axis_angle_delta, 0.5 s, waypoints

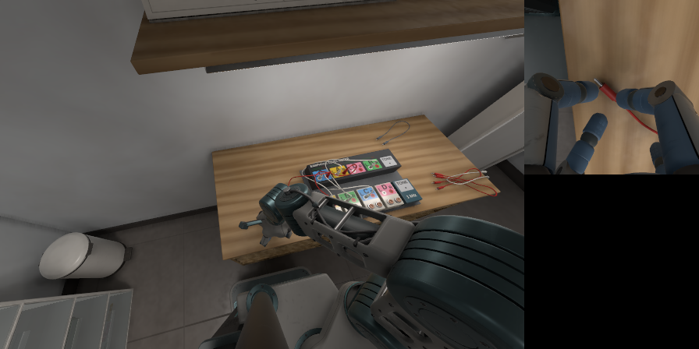R 24 364 47, 1 0 -100, 69 72 0, 98, tips 0 -33 157, 20 0 157, 0 84 157, -20 0 157. Base. Head 78 60. Camera -46 228 695, 10 49 -87, 98 -21 0

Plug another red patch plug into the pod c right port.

position: -0.2 0.1 -2.0; rotation: 0.07 0.36 -0.93 1.4; gripper: 11.2; thumb: 0.0 0.0 0.0; index: 0.0 0.0 0.0; middle: 0.0 1.4 -0.4; ring: 0.0 0.0 0.0
base: 0.0 0.0 0.0
